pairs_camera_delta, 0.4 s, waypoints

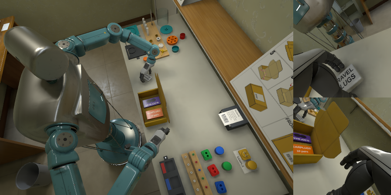R 66 210 779, 21 35 91, 59 -79 16, 72, tips 15 3 124, 21 90 126, 4 90 125. L -2 -160 1187, 13 45 88, 65 -71 27, 70, tips 15 -4 124, 21 -89 126, 4 -89 126. Base. Camera 993, -13 -45 -88

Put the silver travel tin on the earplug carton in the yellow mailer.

R: position x=+0 y=+0 z=+0 grip=+1 thumb thumb_x=+0 thumb_y=+0 thumb_z=+0 index index_x=+0 index_y=-1 index_z=+0 middle middle_x=+0 middle_y=+0 middle_z=+0 | L: position x=+1 y=+1 z=+2 rotation rx=+0.1 ry=+0.1 rz=-0.1 grip=-2 thumb thumb_x=+0 thumb_y=-3 thumb_z=+0 index index_x=+0 index_y=+1 index_z=+0 middle middle_x=+0 middle_y=+2 middle_z=+0
